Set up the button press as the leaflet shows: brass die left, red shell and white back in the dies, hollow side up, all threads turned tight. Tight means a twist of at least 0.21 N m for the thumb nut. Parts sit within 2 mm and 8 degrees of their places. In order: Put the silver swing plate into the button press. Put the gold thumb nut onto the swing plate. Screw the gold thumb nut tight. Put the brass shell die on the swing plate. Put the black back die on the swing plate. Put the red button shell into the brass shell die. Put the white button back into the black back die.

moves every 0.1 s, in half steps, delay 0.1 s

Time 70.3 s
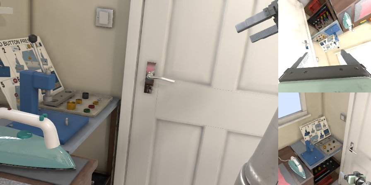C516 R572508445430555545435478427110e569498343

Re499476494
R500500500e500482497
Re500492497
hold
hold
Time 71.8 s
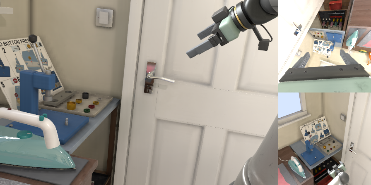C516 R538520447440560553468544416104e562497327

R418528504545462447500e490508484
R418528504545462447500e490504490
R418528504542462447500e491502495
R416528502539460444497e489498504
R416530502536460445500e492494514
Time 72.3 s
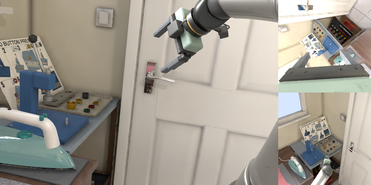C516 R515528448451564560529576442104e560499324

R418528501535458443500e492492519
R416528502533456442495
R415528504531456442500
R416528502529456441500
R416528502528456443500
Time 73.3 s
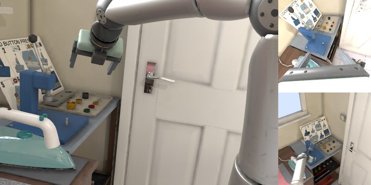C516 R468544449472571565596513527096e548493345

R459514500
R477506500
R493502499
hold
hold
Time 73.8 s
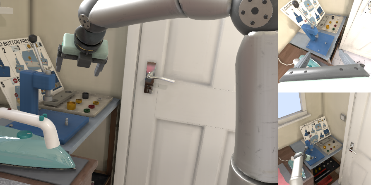C516 R461546449473571565595510529096e543493350

hold
R500502500
Re497490500
Re496482499
Re493476499
Re491472498
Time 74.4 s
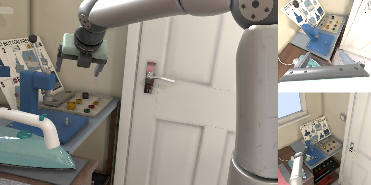C516 R461546449473571565595510529096e542491350

Re487468497
Re485466496
Re484466498
Re484466498
Re484466498
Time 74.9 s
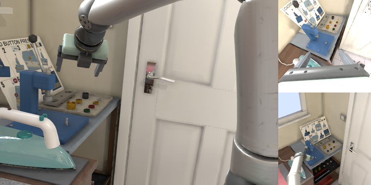C516 R461546449473571565595510529096e539482349

Re486468499
Re486474499
Re488478498
R500498500e491484498
Re496490499
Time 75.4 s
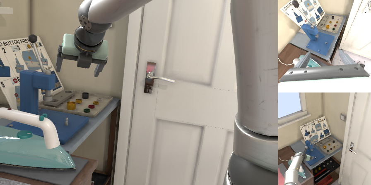C516 R461546449473571565595510529096e535474348

hold
hold
hold
B500498500
B500490500
B500479500
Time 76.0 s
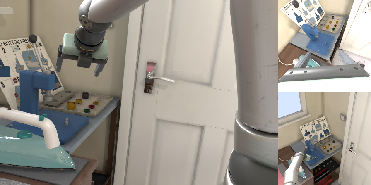C516 R461546450473571565595510529096e534473349

B500468500
B500459500
B500451500
B500445500
B500440500
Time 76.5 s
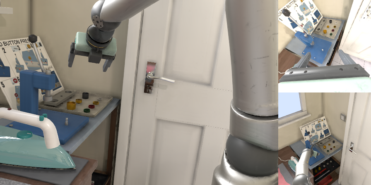C516 R465546471473571565595510529096e538473367

B500436500
B499434500
B499435499
B500437499
B500441500
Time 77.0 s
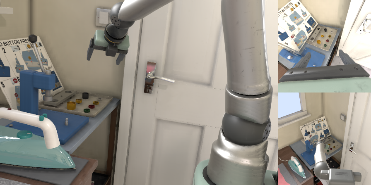C516 R473546506473571565595510529096e546473401

B500447500
B500454500
B500462500
B500472500
B500483500
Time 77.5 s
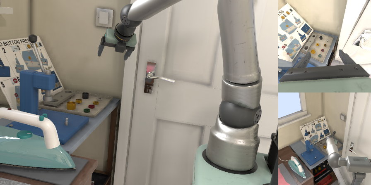C516 R479546532473571565595510529096e552473429

B500493500
hold
hold
hold
R500498500500498500500
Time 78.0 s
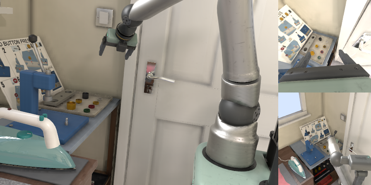C516 R479546534473571565595510529096e553473433

R500492497501496498500
R498486496502494497500
R495480493502490494500
R496476492503486492500
R499472492505484491500
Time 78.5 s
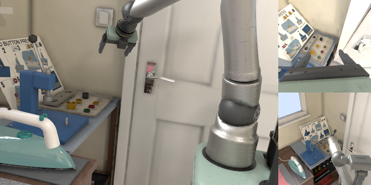C516 R479542533471571564593506536096e555472434

R499470492506482489500
R499468492506480487500
R499468492506478487500
R499470494505476484500
R501474498507474482500
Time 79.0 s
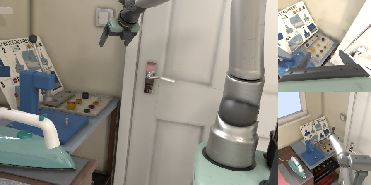C516 R479534531467571562585493553096e565469438

R502480501506474479500e529492534
R502486501506472477500e528494542
R499492507506472477500e524496544
R498500509507470475500e517498549
R497508510507470472500
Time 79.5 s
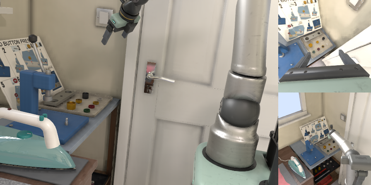C516 R479530531466575557564473572096e572468448

R496516512507470469500
R494524513505470468500e493504553
R490530513506468467500e484506549
R484538510507466465500e476510550
R486542514507470465500e471512546
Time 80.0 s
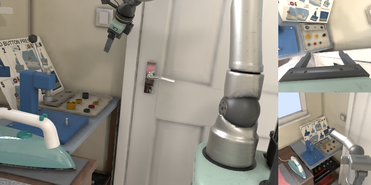C516 R477536535473580553528454584096e572468463

R485542509507470465500e465514541
R482542506507470465500e461514536
R485544506507472465500e458514530
R485542503509474466500e457516522
R483540502508476468500e456516516
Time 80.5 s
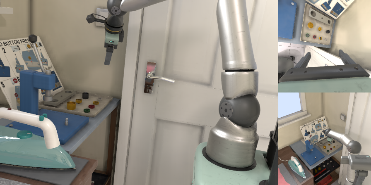C516 R472548537486584553487445583096e562472474

R484536500508478471500e459516513
R484530500507478472500e463514509
R488526498506482477500e465512505
R488524498506486479500e469512503
R491518498507486482500e474510500
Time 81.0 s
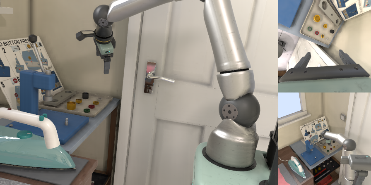C516 R468557537497582557457448573096e551476477

R491514498504490485500e480508499
R496508499502494491500
R497506500501496496500
R500504500501498498500
hold
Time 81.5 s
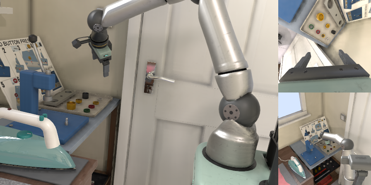C516 R467560537501581559446450568096e546478477

hold
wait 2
R488512511500498497500
R476524524499494494500
R461538536497484485500
R455544541497474475496
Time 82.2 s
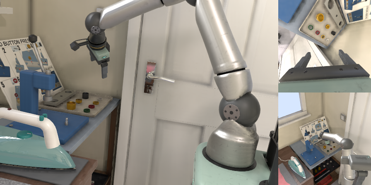C516 R464562540502581559444452567096e543480480

R448550543497466469500
R445552543495462468500
R444552542494462469500
R443552539492462468497
R441550535492462468500
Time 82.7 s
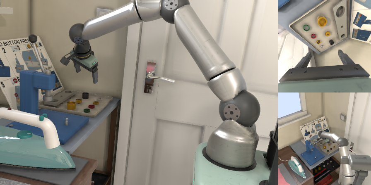C516 R450576551507582556415475546092e527497493

R439550531492464471500
R442546528495472478500
R449538523497482488500
R456530516499492494500
R466524511
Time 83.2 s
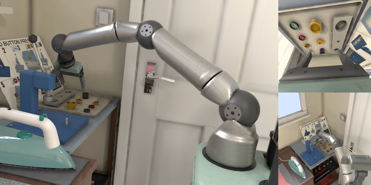C516 R434589559511584553402500521089e511521499

R474518507502498501500
R479512507
R486508504
R492506501
R496502502
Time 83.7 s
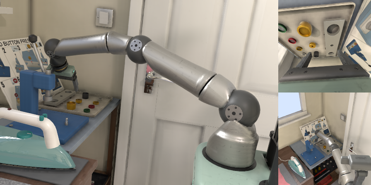C516 R427594562511584553402500519089e505533498

hold
hold
hold
hold
R490510513508500499494
R480520525518500497489
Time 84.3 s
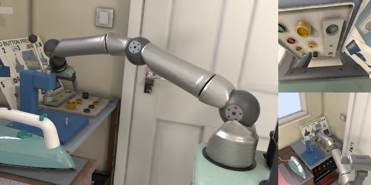C516 R427594562511584554402500519089e504534498

R479532527519500495500
R484534523518502497500
R490534515512500497500
R493534505
R499524504502500501500
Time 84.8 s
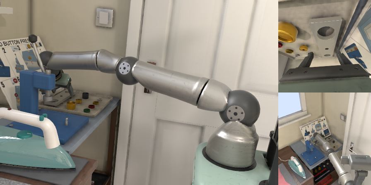C516 R422602568514575565402501520078e497552493

R500518500
R500508500
hold
hold
hold
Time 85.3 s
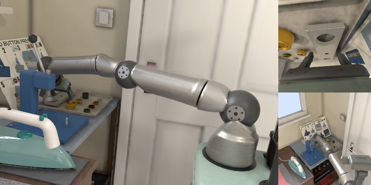C516 R422606568513574566402500520078e497554493

R501500498500500500460
R500500500500500500460
R500498500500500500460
R498500499500500500490
R500500500500500500490
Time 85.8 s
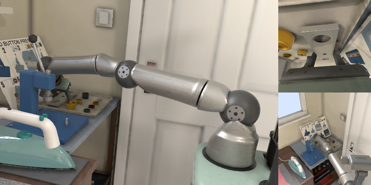C516 R422606568513574566402500520056e497554493

R500500500500500500490
hold
hold
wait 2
R501490498
R504478498
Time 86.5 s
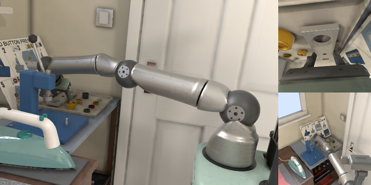C516 R422606568513574566402500520056e497554493

R506466499
R507460501
R507462498
R505468497
R502482497
